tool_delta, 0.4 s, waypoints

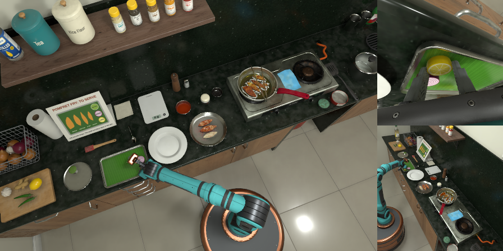R -364 1474 351, -45 85 27, -51 0 -86, 42. Base. Camera 1498, -5 92 39, 100 6 0

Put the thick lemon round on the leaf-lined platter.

R500500500499500499510 B500500500
